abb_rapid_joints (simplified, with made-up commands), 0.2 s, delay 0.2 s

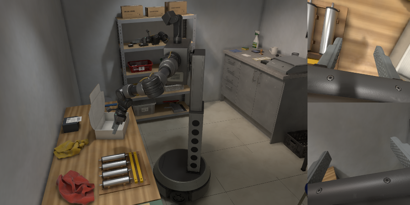R joints 12 70 26 139 -56 -36 -70, 517 -445 534, 100 5 -7, 5 -100 -3, 110. L joints 91 89 -113 120 -56 -33 -43, 396 572 171, 38 23 -90, 41 -91 -6, 59. Torso joints 858. Base. Camera -137 1705 964, 20 -87 -45, -98 -20 -4
T_ROB_R: MoveAbsJ [11.5,69.7,26.1,138.9,-55.6,-36.5,-69.7], v10, fine, tool0;
T_ROB_R: g_MoveTo 110.0;
T_ROB_L: MoveAbsJ [91.1,88.6,-112.9,119.7,-55.9,-33.0,-42.8], v10, fine, tool0;
T_ROB_L: g_MoveTo 59.3;
Set_torso [858.2];
Set_base [0.0,0.0,0.0];

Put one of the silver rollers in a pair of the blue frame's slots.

T_ROB_R: MoveAbsJ [11.5,69.6,26.0,138.8,-55.6,-36.5,-69.8], v10, fine, tool0;
T_ROB_L: MoveAbsJ [81.5,92.1,-119.6,107.7,-31.5,-27.5,-61.8], v300, fine, tool0;
